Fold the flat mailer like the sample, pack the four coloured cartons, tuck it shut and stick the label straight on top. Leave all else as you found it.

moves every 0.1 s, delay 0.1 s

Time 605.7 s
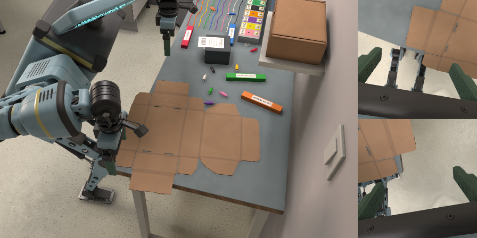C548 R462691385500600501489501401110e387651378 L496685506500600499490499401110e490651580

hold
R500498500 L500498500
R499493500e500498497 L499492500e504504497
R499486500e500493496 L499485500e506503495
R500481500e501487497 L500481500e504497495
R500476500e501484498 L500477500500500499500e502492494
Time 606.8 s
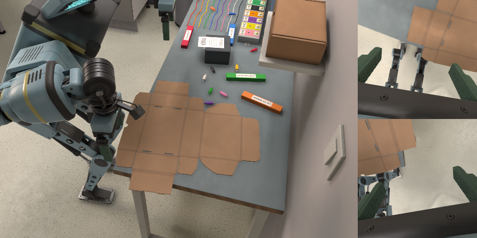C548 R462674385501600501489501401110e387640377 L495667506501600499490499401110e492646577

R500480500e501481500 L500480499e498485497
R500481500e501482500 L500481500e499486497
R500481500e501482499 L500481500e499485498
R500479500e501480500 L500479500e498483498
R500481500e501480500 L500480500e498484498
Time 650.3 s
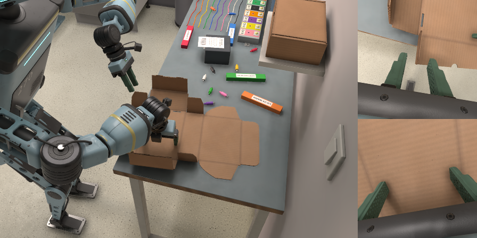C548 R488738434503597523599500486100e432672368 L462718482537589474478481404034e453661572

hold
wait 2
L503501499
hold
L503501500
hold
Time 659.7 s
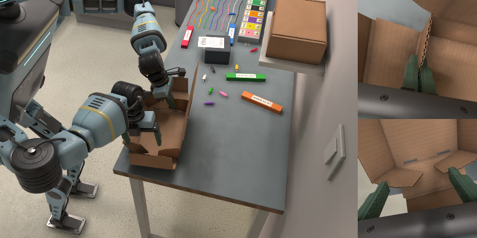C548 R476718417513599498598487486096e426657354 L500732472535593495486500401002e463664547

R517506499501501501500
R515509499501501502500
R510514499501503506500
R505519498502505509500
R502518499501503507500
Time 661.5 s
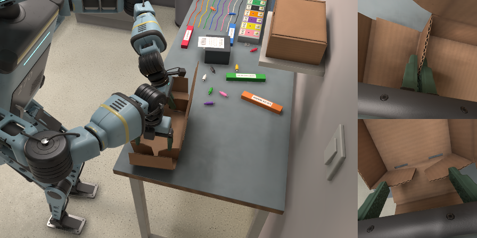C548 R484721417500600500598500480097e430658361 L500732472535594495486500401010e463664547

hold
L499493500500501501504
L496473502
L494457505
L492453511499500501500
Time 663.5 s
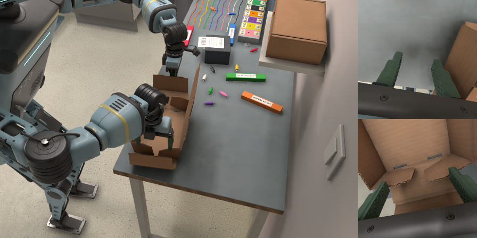C548 R484721417500600500598500480097e430658361 L499730503497598483485483403048e453663571

hold
hold
L501499500
hold
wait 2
L500503491
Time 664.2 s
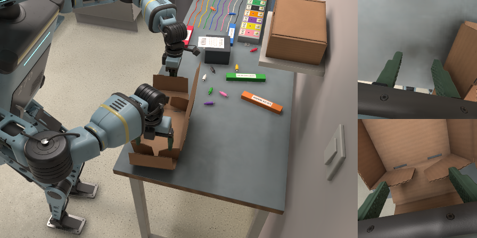C548 R484721417500600500598500480097e430658361 L499730503497598483485483403048e453663571

L499505483499500499500
L499499483496500495500
L499492486493500492500
L499489486492501492500
L499489484492501494500
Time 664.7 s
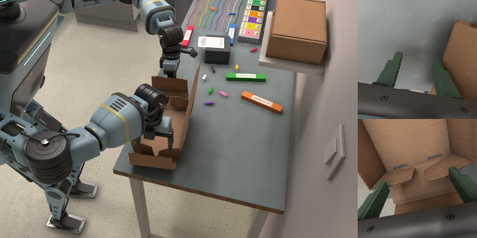C548 R484721417500600500598500480097e430658361 L498728496504597477484478404048e453664571

L499489481492501495500
R498514500500499501482 L499490480492501495500
R498515501500498501500 L499492480493501495500
R499514502500496500500 L499492481495501496500
R499513503500495500500 L498487484497501496500
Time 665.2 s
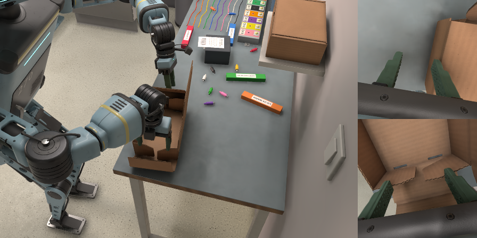C548 R484722417500600500598500481079e430659361 L497723487514592464480467408048e452664573

R499513504500495501500 L498482488498501496500e502490498
L498486482499500496500
L499495474500500496500
L498508472502499494500
L499516476506497490500
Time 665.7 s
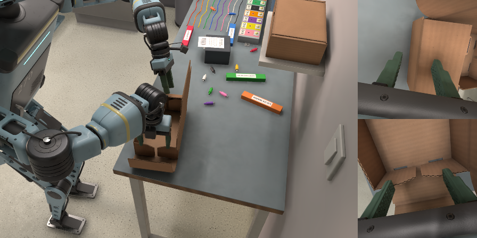C548 R484722418500600500599500486079e431659362 L496716477521590461476466409048e455662568

L501521484511495488500
L503523491515493487500
L504523496516492486500
L503520500514492487488
L503515504509494490500
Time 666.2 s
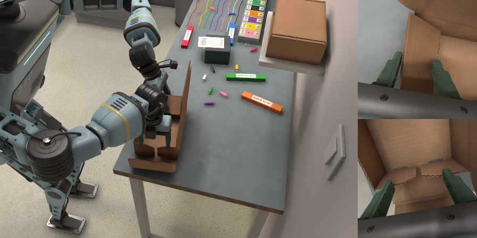C548 R484722418500600500599500486079e431659362 L496726469544588483481491402048e461664553

R498513499 L504510507504497494477
L503507508502499497500
L503508509502499499490
L503509510503498500491
L503508510503498501490
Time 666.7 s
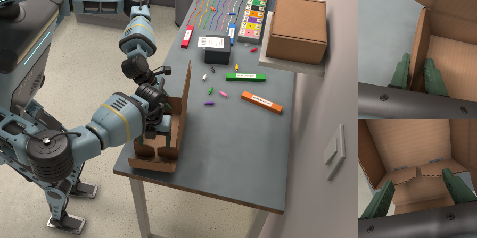C548 R484722418501600501599500486079e431659362 L497730471555583494486501401021e462667549

L503506508503499501481
L502505506
hold
L502504504503498500500
hold
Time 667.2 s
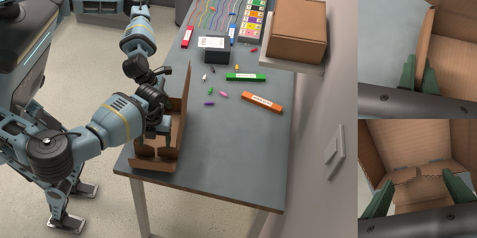C548 R484722418500600501599500486078e431659362 L497732473555584494486502401009e462667550

hold
L502510504503498500506
L502516504
L502520505
L502521505503498501506
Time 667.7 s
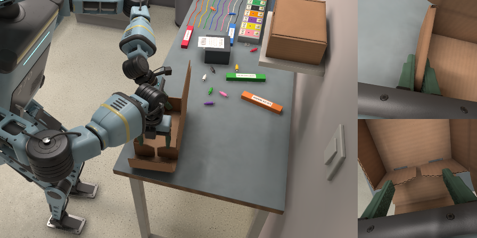C548 R484722418501600501599500486078e431659362 L497733473555583494487501401010e462668550

L502522504
L502524504
L503523504
L503522504
hold
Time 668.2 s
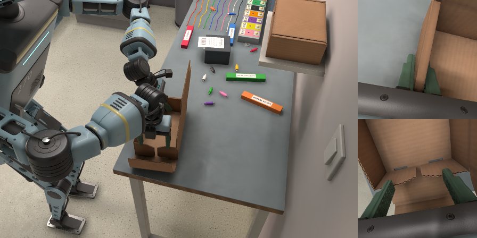C548 R484722418501600500599499486078e431659362 L497735473553585495487502401010e462669549

hold
hold
hold
hold
R495493497500502501500 L503514502501500497490
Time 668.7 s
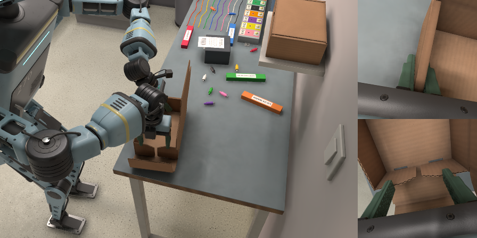C548 R484722418500600501599500486078e431659362 L497735473552585495487502401010e462669549

R492474494500506501500 L503508501500501497500
R495466489502517499500 L503507500499502497500
R496472483503527499500
R496480479504531500500e485489480
R498484479504532500469
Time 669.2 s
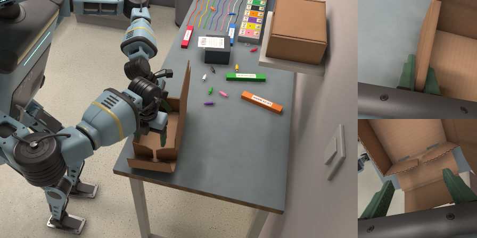C548 R481710413501600503593500463079e427654356 L497735473552585493486500401009e462669550

R498490478504532501500
R499496476504532501500
R499501473505532502500
R500504473505531502500e483502483
R500506472505532503500e483501484
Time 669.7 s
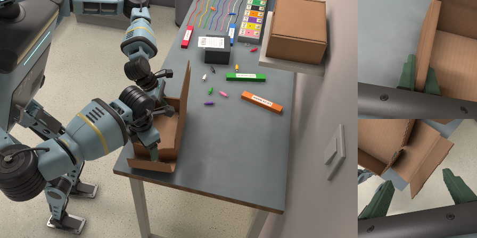C548 R480705400503599509554506416078e418653346 L497735472552585493486500401009e461669550

R500507473505532503500
R501508473505532502500
R501512475505530502500
R501524486503521503500
R502536498502511504500
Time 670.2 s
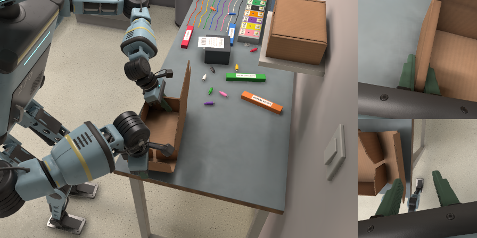C548 R480709385507598516497516401048e409655337 L497735472552585493486500401009e461669550

R503546508501505504500e508516507
R503549513500501503500e511517510
R503536517
R504519519
R504502517502500495500
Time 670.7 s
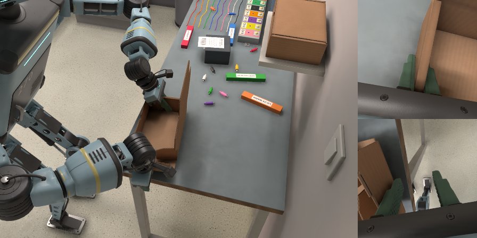C548 R480730389503598517486517402048e413664341 L497735472551586493486500401009e462669550

R504492515505500490500
R503489518506499490500
R504490519506498492500
R505490519506498492500
R504490520506499492500
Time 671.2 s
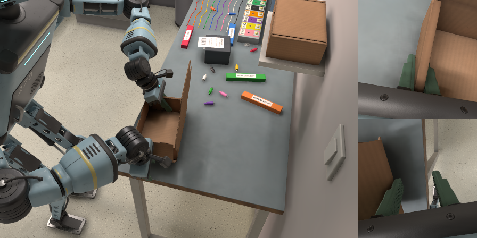C548 R482727398516596525489526404048e411665339 L497735473551586493486500401009e462669550

R504491520505499494500
R505491519504499495500e503497502
R504486515502499495500
R503481512500499495500
R504486518500500496500
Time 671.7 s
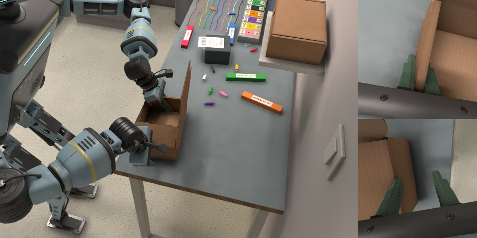C548 R484721408527591532495534406048e411664339 L497735472551585493486500401009e461669550

R506496526499500496500
R507507527496501494500
R507516523491503493500
R506521515486505493500
R505523508482507492500
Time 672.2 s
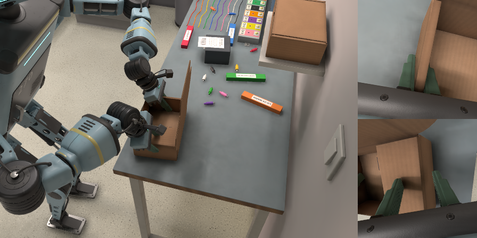C548 R486720420537589525496528404048e418664346 L497735472551586493486500401009e462669550

R504523503481508491500e520503525
R503520499482508492487
R502515495488506493500
R501511495495503495490
R500510493498501499490
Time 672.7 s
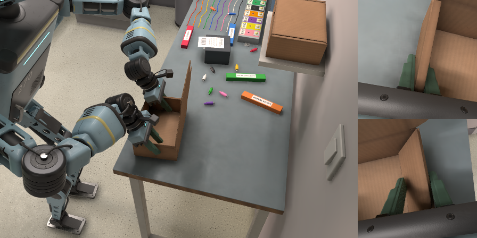C548 R488729421552585492485500401036e426666357 L497735472551586493486500401009e461669550

R499508492498501501490
R499508491498501501490
R499508491498502501490
R499507492498502501479
hold
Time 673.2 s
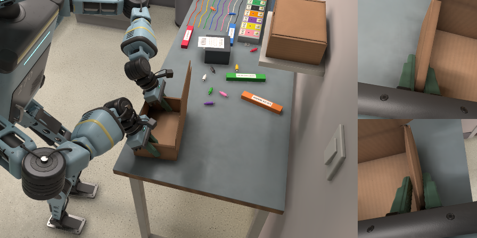C548 R487732418554583489484498401017e425668356 L497735472551586493486500401009e461669550

hold
hold
hold
R501509497497501501497
R501515497
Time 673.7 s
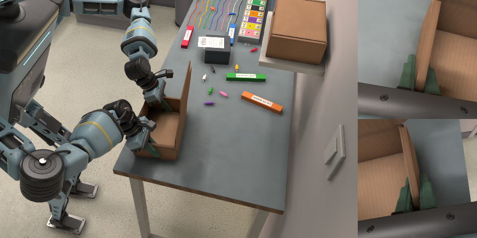C548 R487732417554584490484499401009e425668355 L497735472551586493485500401009e461669550

R501520497
R501524497497502502506e504507507
R500525497
R501525497
hold
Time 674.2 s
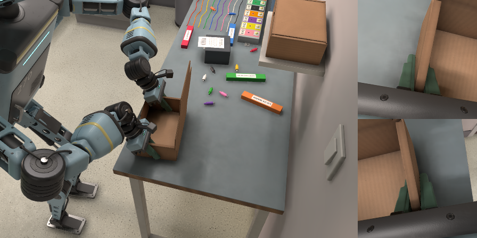C548 R487735417553584489484498401011e425669356 L497735472551586493485500401009e462669550

R502522497
R502522497497501499500
hold
hold
R503509499499500498500 L504501501
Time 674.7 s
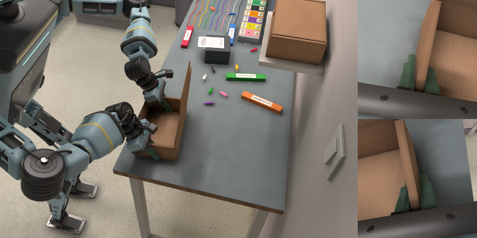C548 R487736417552585490484498401010e425669356 L497735472551586493485500401009e462669550

R503499501501498498516 L503497501499500496517
R504497502501498497500 L503496501
R503498501
hold
R499496499500500499520 L500496500500500500520
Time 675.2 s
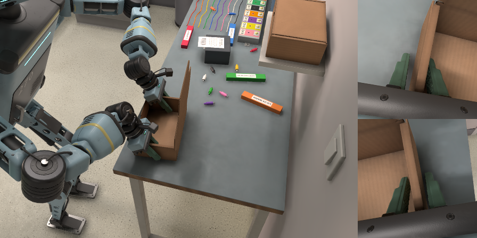C548 R488735418553585492486500401026e425669355 L497734473553584492486500401026e461669551

R496474500501500502500e500483496 L497475501500500502500
R491451501501499505496e500471494 L492452502500500504500
R484444500500497508496e497466491 L484446506501499508500e500466509
R477452497500494510496e492469488 L478454512500497510508e498470512
R470467488498483509496 L479471526497491510500
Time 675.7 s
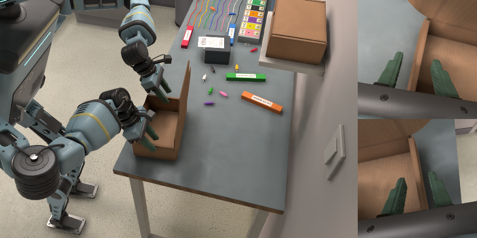C548 R483718418548588494488500401041e424659352 L494717474548587493486499401046e462659554

R463483480495472507500 L483490541495485509500
R461489476494468506496 L497498553494480508500
R461490476494467507500 L512501559494478508500
R461490475494467507497e460490473 L521502560494478509500
R461491475494467506500e460491477 L524501558494479508500
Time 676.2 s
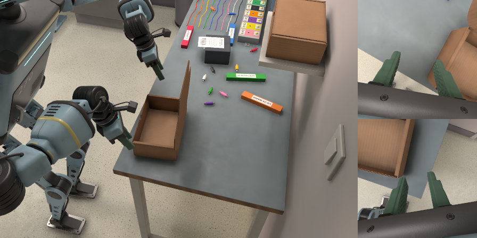C548 R465706407536593505535492407033e408651336 L489709497535593496516490402054e452655574

R461490474494467506500 L524500557495479507500
R460490474494467507500 L523501557495480507500
R460490474494467507500 L522501557496480507500
R460491474494466507500 L520500558497479507500e484497515
R460490473494467506500 L517499559498479507500e487496512
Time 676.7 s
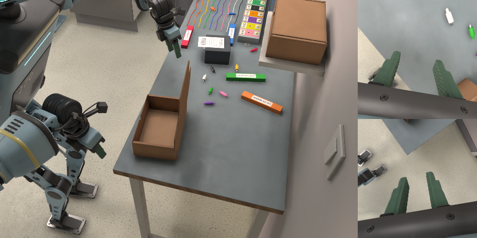C548 R443700393519597512583490446030e386648325 L502710529523597497554485417054e439656589

R463490474495469506500 L515499560498479506500e487498511
R477495484497481504500 L513500560499479506500e490499508
R493498495498493502500 L513499560499478506500
L513501560499478507500
R501500500 L513499560499479506500
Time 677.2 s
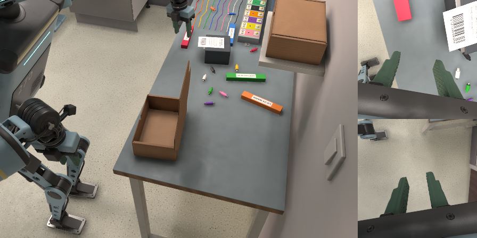C548 R429696383507599510599495486030e372649322 L509709562511599500584491446054e434655594

L512499559500480506500
L511499555500480506500
L507500534500487504500
L503501511
hold
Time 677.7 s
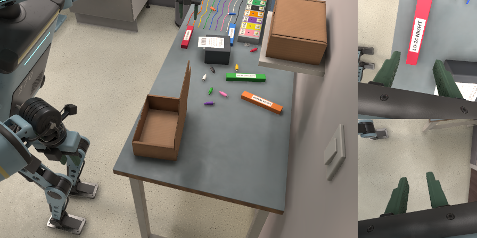C548 R429696383506599509599495486030e372648322 L514709591500600499598500479054e438655590

hold
L500500500
hold
hold
L499499501
hold
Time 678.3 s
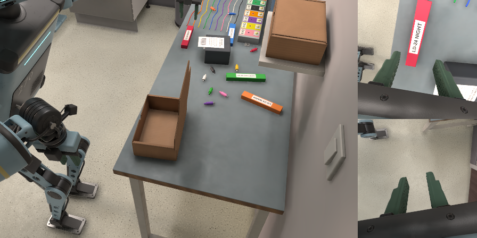C548 R429696383506599509599495486030e372648322 L515709591500600500598500479054e438655590

L500500500
hold
hold
L499524503
L499547506
R500500500 L499552506
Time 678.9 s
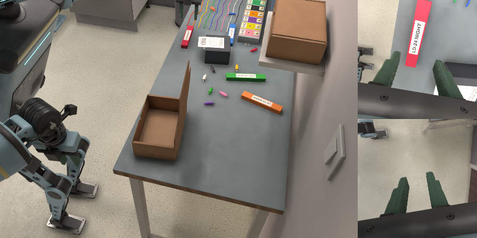C548 R429696383506599510599495486030e372648322 L514712591500600500598500479054e438656590

L499545504
L499538502e503511496
L500531500500500499471
L501517500
L500505501500500500500
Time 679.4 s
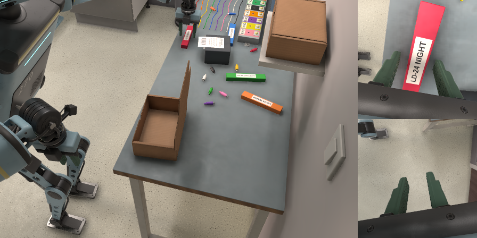C548 R429696383506599509599495486030e372649322 L514736593500600500598500479049e439664588

hold
R500500500
hold
L500496500
L500475500
L500452499
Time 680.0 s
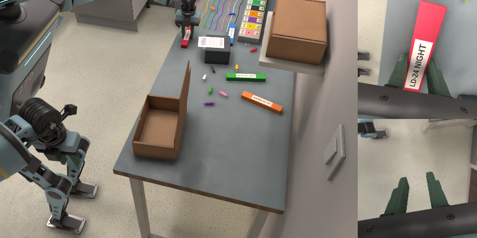C548 R429696383506599509599495486030e372649322 L514737594500600500598500479029e439665588

L499442497
L498447492
L496462479
L494477464
L491490452500499500500
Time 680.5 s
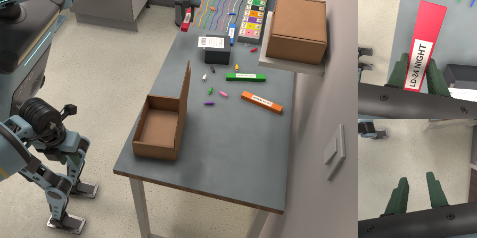C548 R429696383506599509599495486030e372649322 L513711589500600500598500479029e436656592

L489497445e500497500
L489500442e504497496
L489500441499500499500e507499494
L489501441e510500491
L488501441500499500500e515500486
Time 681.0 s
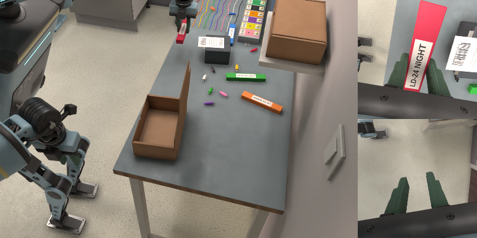C548 R429696383506599509599495486030e372649322 L508708559502600500598498480029e437654591

L487499442
L485500443500499500500
L482500444
L480500445499499499500
L478500445e517498478
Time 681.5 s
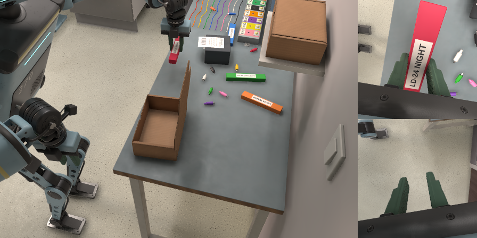C548 R429696383506599509599495486030e372649322 L501708527502600500598498482029e446655582

L477500445
L478499445
L479500446500499500500
L483501445500499499500
L489502444e519499456
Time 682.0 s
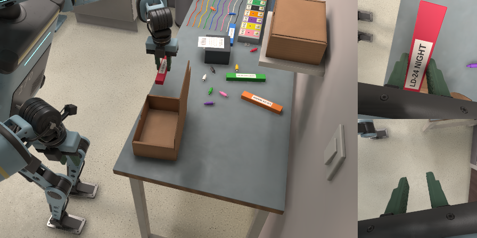C548 R429696383506599509599495486030e372649322 L489709497503600500598497483029e456655567

L497503444499499499500e517499452
L504504444e514501450
L510506444e511503446
L514507443500499499500e507503443
L516507443
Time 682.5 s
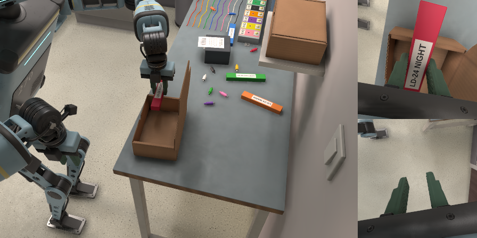C548 R429696383506599509599495486030e372649322 L489711466504600499599496484029e465655540

L515506446
L509503468499500499500
L503501490
hold
hold
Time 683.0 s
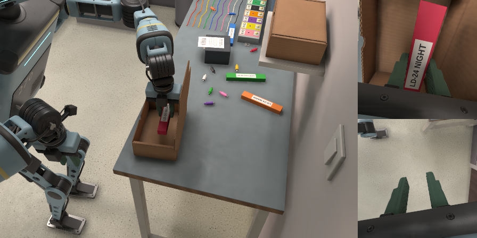C548 R429696383506599510599495486030e372649322 L494713444505600499599495485029e465657517

R494500487500501500500 L500517501
R488500476 L498534502500501500500
R491500483501501499500 L497539503
R497500495 L498536503500501500500
L500533502500501500500
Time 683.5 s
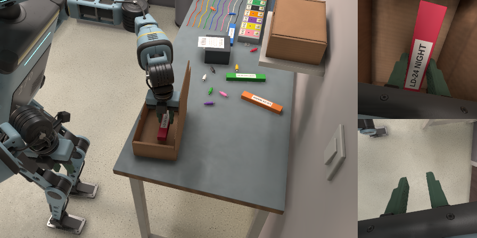C548 R426696376507599510599495485030e363650321 L494725445505600499599495484029e465663518

L500527501
L500516500
L500506500500500500512
L500501500
L500501500
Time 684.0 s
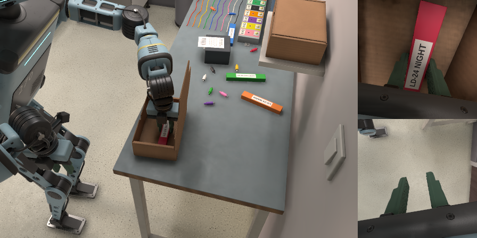C548 R426696376507599510599495484030e363650321 L493737446505600499599495484029e464669517

hold
L500496500
L500475500
L500453501
L499446506
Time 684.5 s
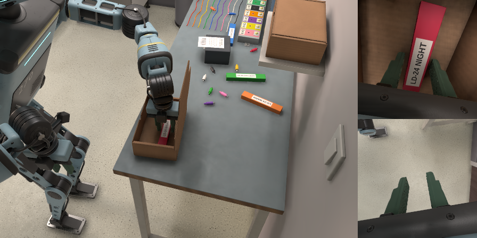C548 R426696376507599510599495484030e363650321 L493732446505600499599495484041e464667518

L496454513
L493471530
L489486547
L487493556
L486495557500501501500
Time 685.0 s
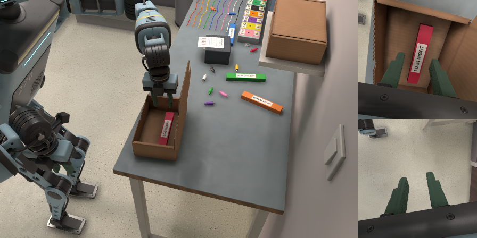C548 R426696376507599510599495484030e363650321 L490712458505600499598495484041e466656533

L490496557501501502500e488495556
L495497556e485495551
L504498555e483498547
L512499555500500501500e482499541
L519500554
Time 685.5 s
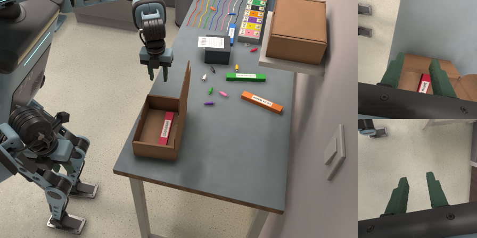C548 R426696376507599510599495484030e363651321 L487709489504600499598496483041e459655562

L524500553500501501500
L525501552
L525500552501500501500
L525499553
L524499553
